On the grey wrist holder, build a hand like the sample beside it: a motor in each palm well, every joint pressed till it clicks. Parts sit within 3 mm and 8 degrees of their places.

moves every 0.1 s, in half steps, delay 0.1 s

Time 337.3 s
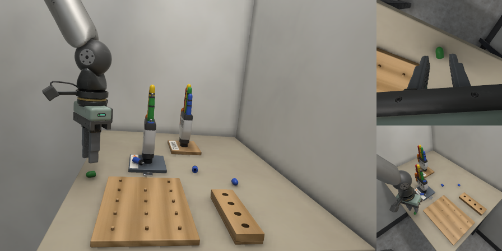C512 R448563409499600500437500577030e394431410

R500542500
R500538500
R500528500
R500516500
R500506500
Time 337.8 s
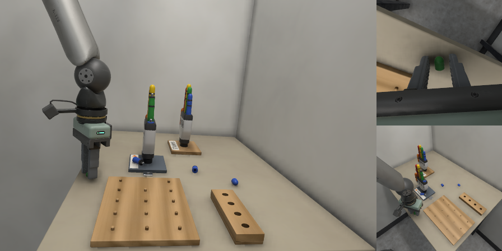C512 R448571409499600500437500577030e400436411

hold
hold
R500500500500500500470
hold
hold
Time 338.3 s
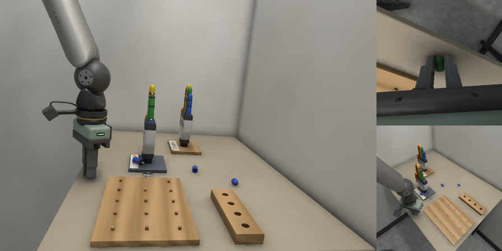C512 R448572409499600500437500577014e401436411

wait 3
R500490500
R500478500
R501466504503506505500
R506460507507512513500
R509460512511524522500
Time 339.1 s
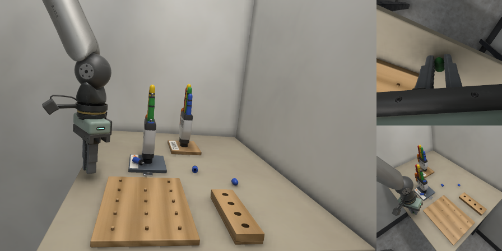C512 R448567409498600501438498579014e398434410

R513460520517534531500
R516458525521538538500
R518456527524542542500
R518454527524542542500
R518452527521542540500e537532484
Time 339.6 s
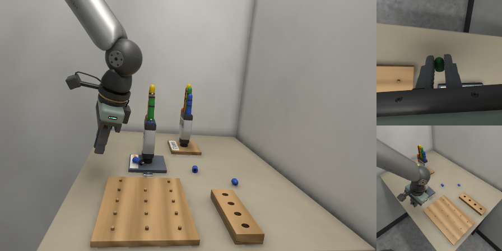C512 R452554415468592525476467591014e406439405

R520452526522542542500e535534484
R522454526524542542500
R522454526524542542500
R523454528522542542500
R526454527521542540500
